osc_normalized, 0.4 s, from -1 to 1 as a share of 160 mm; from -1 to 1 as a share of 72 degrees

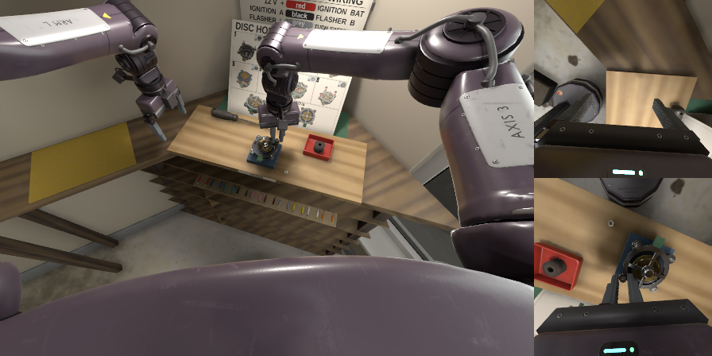R 565 -78 78, 0 0 -100, -6 100 0, 15. L 626 248 114, 0 0 -100, 92 -40 0, 110. Base. Camera 125 -5 590, 50 -5 -86, -9 -100 0

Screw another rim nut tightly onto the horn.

[0.002, -0.002, 0.002, 0.007, 0.000, 0.153, 0.73, 0.000, 0.000, 0.000, 0.000, 0.000, 0.000, -1.00, 0.000, 0.000, 0.000]
